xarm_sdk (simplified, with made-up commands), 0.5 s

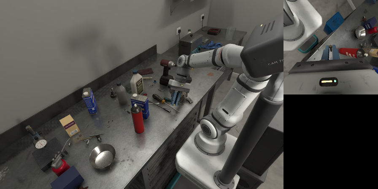R 278 39 254, -8 55 -83, 61 69 40, 10. Base. Camera -51 585 853, 56 -53 -64, -74 -66 -10
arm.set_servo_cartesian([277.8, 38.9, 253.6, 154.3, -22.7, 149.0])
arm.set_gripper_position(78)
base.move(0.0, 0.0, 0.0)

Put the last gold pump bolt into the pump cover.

arm.set_servo_cartesian([306.5, -93.3, 237.6, 153.8, -42.0, 109.0])
arm.set_gripper_position(1)
base.move(0.1, 0.0, 0.0)
